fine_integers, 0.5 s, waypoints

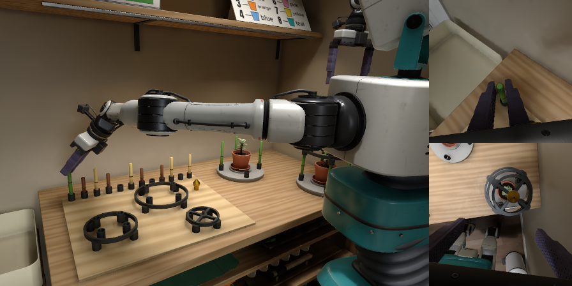R 440 -160 431, 0 0 -100, 0 -100 0, 128. L 544 771 118, 26 59 -77, 91 -41 -1, 18. Base. Camera -413 571 483, 92 -28 -28, -28 -96 5
43991,-16027,43131,-31414,-3,0,12800,54368,77145,11824,-22208,-14329,-8062,1760,0,0,0

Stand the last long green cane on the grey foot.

43999,-16016,43134,-31415,-4,-2,12800,54294,77154,13102,-22241,-14335,-8087,0,-2,2,0
